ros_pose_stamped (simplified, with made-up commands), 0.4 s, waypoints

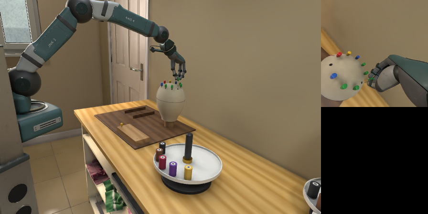R 615 -393 1104, -6 -11 -99, 89 -45 0, 3, tips 15 36 124, 24 54 125, 6 55 125. Camera -417 -800 1308, 85 42 -32, 45 -89 3
pose: {position: {x: 0.6146, y: -0.3927, z: 1.1044}, orientation: {x: 0.850, y: 0.523, z: -0.053, w: 0.030}}
gripper: {position: 0.0032}
thumb: {thumb_x: 0.0153, thumb_y: 0.0360, thumb_z: 0.1239}
index: {index_x: 0.0237, index_y: 0.0538, index_z: 0.1250}
middle: {middle_x: 0.0060, middle_y: 0.0546, middle_z: 0.1246}

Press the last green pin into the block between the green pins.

pose: {position: {x: 0.6176, y: -0.3923, z: 1.0931}, orientation: {x: 0.850, y: 0.523, z: -0.053, w: 0.029}}
gripper: {position: 0.0000}
thumb: {thumb_x: 0.0162, thumb_y: 0.0433, thumb_z: 0.1217}
index: {index_x: 0.0229, index_y: 0.0498, index_z: 0.1238}
middle: {middle_x: 0.0055, middle_y: 0.0499, middle_z: 0.1223}
